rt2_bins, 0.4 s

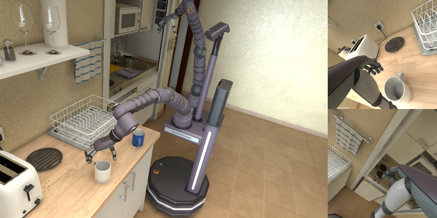R 338 19 634, 0 0 -100, 100 0 0, 114, tips 15 -24 137, 21 109 141, 4 109 141, -13 110 136, -28 111 118. L 243 891 149, 0 0 -100, -85 -53 0, 100, tips 15 15 140, 21 -99 140, 4 -99 141, -12 -100 136, -27 -103 121. Camera -257 1586 933, 28 -83 -48, -91 -39 15

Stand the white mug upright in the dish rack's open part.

0 128 128 128 128 128 128 0 128 128 128 128 128 128 128 128 128 128 128 128 128 128 128 129 127 92 128 128 128 33 128 128 128 128 128 128 128 128 128 128 128 128 128 128 128
